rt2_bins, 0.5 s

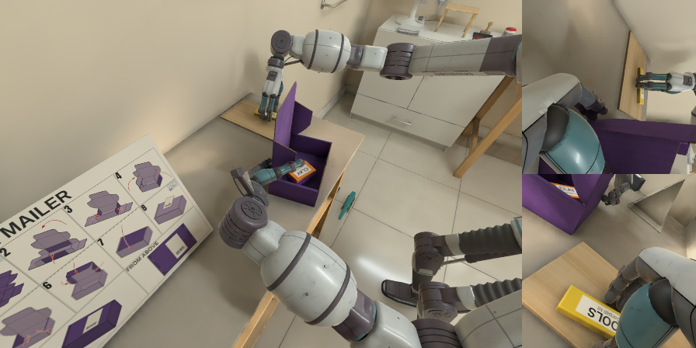R 842 -316 830, 0 3 -100, 12 99 3, 58, tips 21 19 153, 30 97 154, 6 97 154. L 718 43 910, -53 -85 1, -67 42 61, 119, tips 22 14 152, 30 -129 154, 6 -130 155. Base. Camera 640 544 1416, 18 -65 -74, -96 -29 2

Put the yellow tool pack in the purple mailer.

0 128 128 128 128 128 128 162 128 135 128 128 121 128 128 121 128 128 128 128 128 128 128 0 128 128 128 128 128 128 128 128 128 128 128 128
